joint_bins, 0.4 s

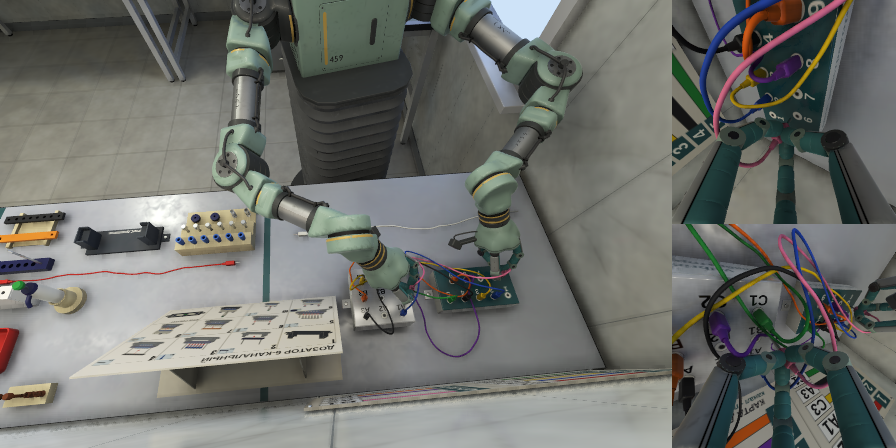R joints 70 22 -63 72 97 -77 6, 678 -43 122, 33 51 -79, 43 66 61, 3, tips 0 -6 141, 11 3 143, -10 4 143. L joints 85 27 -99 83 72 -84 110, 695 195 86, 58 19 -79, -75 -26 -61, 2, tips 0 4 141, 12 -2 144, -10 -2 144. Torso joints 350. Base. Camera 802 -242 777, -44 12 -89, 28 96 0

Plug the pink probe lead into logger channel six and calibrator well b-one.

127 132 130 129 131 127 125 16 128 132 125 129 125 129 127 125 129 128 128 128 128 128 128 128 17 128 128 128 128 128 128 128 128 128 128 128 128 128
